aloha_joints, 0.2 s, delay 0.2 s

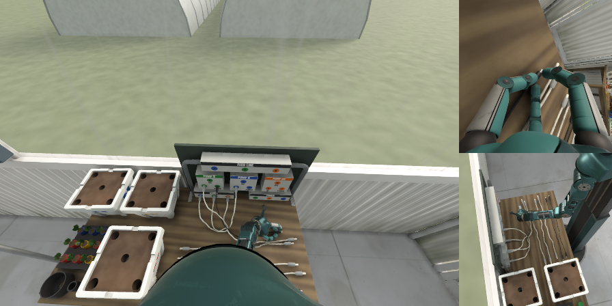R joints 26 0 65 -30 -24 137, 351 -281 782, -8 -80 -60, -89 -21 40, 17, tips 0 -5 151, 19 11 152, -20 11 153. Torso joints 801. Base. Camera 108 -8 1694, 67 -7 -74, -10 -100 0
[0.456, -0.006, 1.128, -0.522, -0.421, 2.383, 0.11, 0.000, -0.005, 0.151, 0.019, 0.011, 0.152, -0.020, 0.011, 0.153, 0.801, 0.000, 0.000, 0.000]

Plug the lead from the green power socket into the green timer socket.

[0.455, -0.014, 1.143, -0.514, -0.429, 2.379, 0.23, 0.000, -0.021, 0.152, 0.020, 0.011, 0.152, -0.026, 0.014, 0.152, 0.800, 0.000, 0.000, 0.000]
